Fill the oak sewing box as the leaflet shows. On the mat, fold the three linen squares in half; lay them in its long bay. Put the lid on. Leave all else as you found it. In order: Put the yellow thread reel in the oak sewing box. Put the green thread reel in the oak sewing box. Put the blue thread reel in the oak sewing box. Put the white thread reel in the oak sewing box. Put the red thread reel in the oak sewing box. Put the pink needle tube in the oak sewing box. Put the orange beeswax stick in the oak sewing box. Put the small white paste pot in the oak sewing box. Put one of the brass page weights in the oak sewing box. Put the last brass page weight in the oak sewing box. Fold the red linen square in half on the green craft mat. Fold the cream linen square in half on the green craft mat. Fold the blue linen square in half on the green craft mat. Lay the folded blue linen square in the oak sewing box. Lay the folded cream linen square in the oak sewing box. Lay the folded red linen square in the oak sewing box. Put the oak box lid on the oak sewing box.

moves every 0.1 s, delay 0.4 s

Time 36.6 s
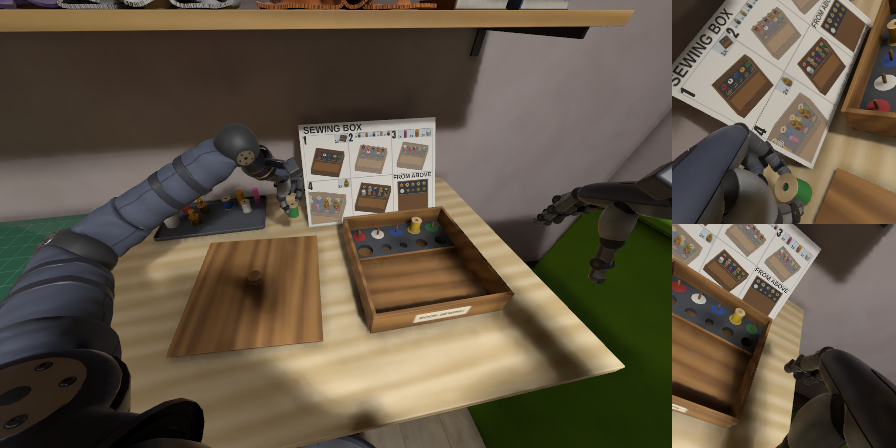C542 R590569316500600500500500600096t515488623i521606624m504606625r487607622l472604602e619506218 L474594374500600500452500413014t515474624i516436626m507455563r490457556l478458551e397576317 E520542

L549501505501502500500
L549500505501502499500e540498513
L549500506500502499500e541496511
L549500506500502500500e543495509
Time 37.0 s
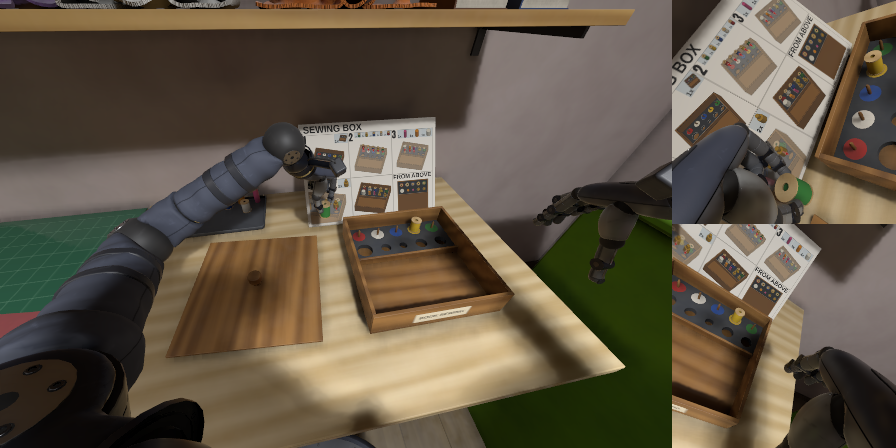C542 R590569315500600500500500600096t515488623i521606624m504606625r487607622l472604602e619506218 L495594375500600499449499414014t515474624i516436626m507455563r490457556l478458551e415579327 E520542

L550501505501502500500e544496506
L550500505501502500500e544493504
L549500505501502500500
L548500505501502499500
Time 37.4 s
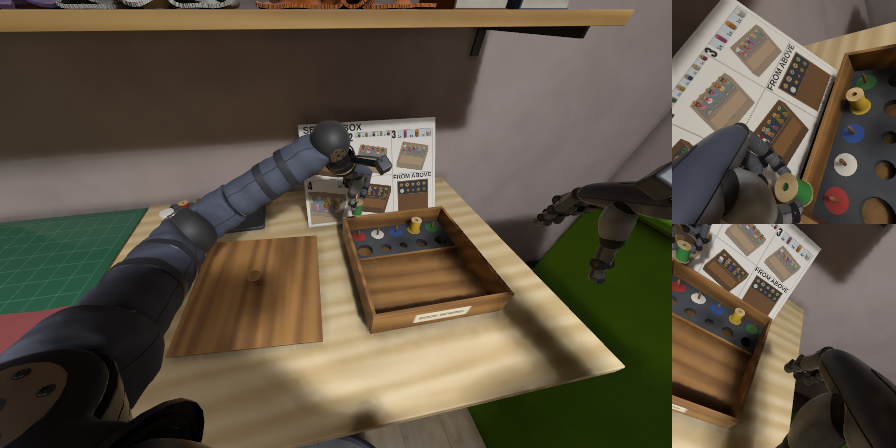C542 R590569316500600500500500600096t515488623i521606624m504606625r487607622l472604602e619506218 L516594378500600499446499416014t515474624i516436626m507455563r490457556l478458551e433578333 E520542

L549500505501502499500
L548501506500502499500
L547500505500502499500
L543501505501502500500
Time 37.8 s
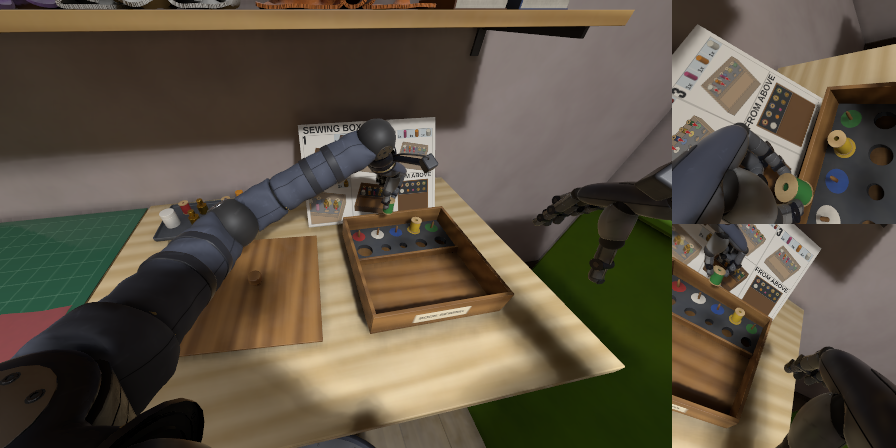C542 R590569316500600500500500600096t515488623i521606624m504606625r487607622l472604602e619506218 L538595380499600499444499417014t515474624i516436626m507455563r490457556l478458551e453575335 E520542

L538504504501502500500e537481488
L527511503e524485491
L515517503t503487497i501511497e511495494
L506519502e502501498
